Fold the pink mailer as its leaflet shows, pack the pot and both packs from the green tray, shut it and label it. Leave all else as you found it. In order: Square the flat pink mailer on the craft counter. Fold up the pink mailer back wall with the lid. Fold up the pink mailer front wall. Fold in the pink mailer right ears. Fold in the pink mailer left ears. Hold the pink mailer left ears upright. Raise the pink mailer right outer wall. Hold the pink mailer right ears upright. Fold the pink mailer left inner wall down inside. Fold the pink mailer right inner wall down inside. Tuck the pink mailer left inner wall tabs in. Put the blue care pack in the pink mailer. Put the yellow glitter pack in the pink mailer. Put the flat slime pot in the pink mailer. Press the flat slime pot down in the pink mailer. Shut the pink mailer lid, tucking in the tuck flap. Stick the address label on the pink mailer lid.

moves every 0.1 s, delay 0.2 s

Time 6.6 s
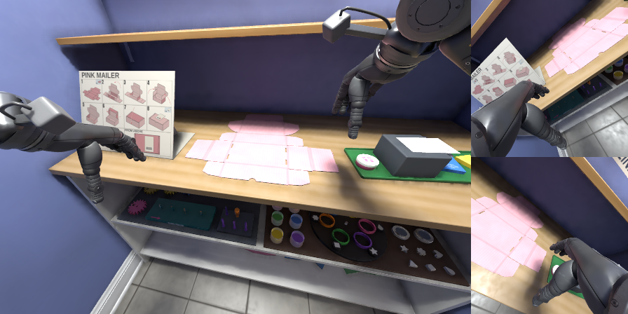C538 R553546335500600499521501598096t515488623i521606624m504606625r487607622l472604602e598539267 L433559312500600500478500402096t515512623i521394624m504394625r487393622l472396602e364551265 E513525

R500473497e498464487 L500474497e507488507
R501479499e497468488 L501478499e506488505
R502489502e498477492 L502487501e506494506
R502498503499500500500e499489496 L502496502499500500500e506503507
R502503502
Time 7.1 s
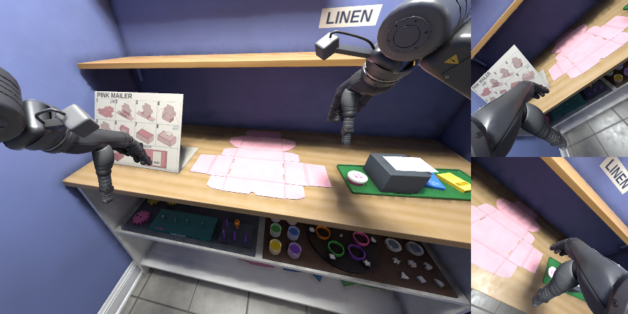C534 R555549343500600501522499598096t515488623i521606624m504606625r487607622l472604602e599537269 L435562321501600501478501402096t515512623i521394624m504394625r487393622l472396602e369560276 E513525

hold
L500498498
hold
hold
E492510
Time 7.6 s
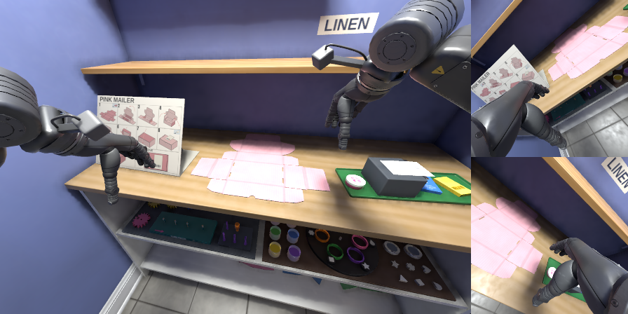C534 R555550344500600500522500598096t515488623i521606624m504606625r487607622l472604602e599537269 L436563321501600500478500402096t515512623i521394624m504394625r487393622l472396602e370562278 E513525

E474531
E455553
E450559
E463544
hold
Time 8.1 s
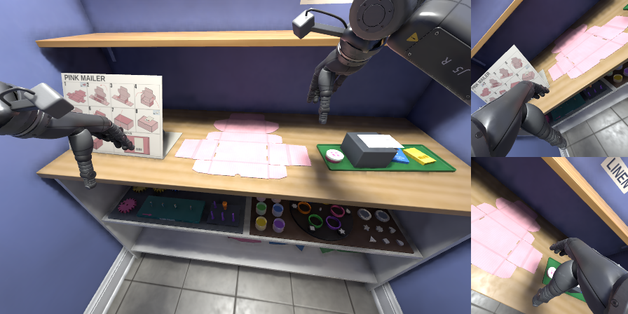C544 R537546353500600500507500600096t515488623i521606624m504606625r487607622l472604602e591533285 L422559313501600500492500400096t515512623i521394624m504394625r487393622l472396602e364558260 E504535

hold
hold
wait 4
R500499498500500501500
R498500498500500503500
R494501497499500506500e502500499
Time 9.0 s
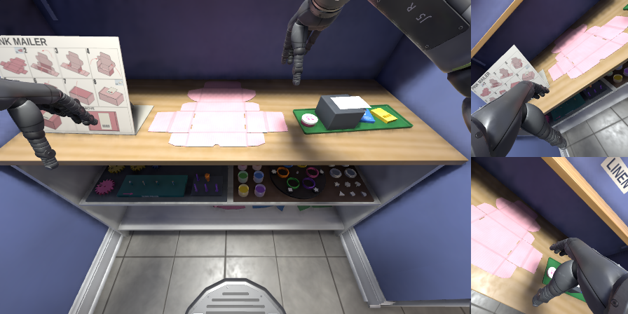C549 R528545357500600500500500600096t515488623i521606624m504606625r487607622l472604602e587531292 L417558309501600500499500400096t515512623i521394624m504394625r487393622l472396602e362556252 E500540

R490502496498501510500e503502499
R486502495497502513500e503502499
R482503494495502517500e504503499
R478500492494502521500e506504498
R476499490492503524500e507503497
